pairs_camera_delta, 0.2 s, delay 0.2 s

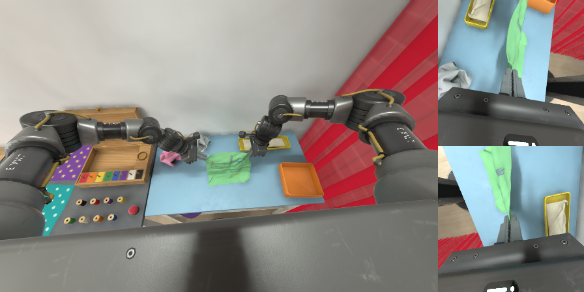R 157 41 728, -17 55 82, -8 -84 54, 2. L -72 56 721, 62 39 68, 8 83 -55, 2. Base. Head -5 57. Camera 839, 0 -54 -84

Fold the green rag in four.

R: position x=-1 y=-8 z=+27 rotation rx=+0.1 ry=+0.1 rz=+0.0 grip=-1 | L: position x=-2 y=-8 z=+27 rotation rx=+0.0 ry=-0.1 rz=-0.1 grip=-1 | base forward=+0 left=+0 turn_left=+0.0 | head pan=+0.1 tilt=+0.0
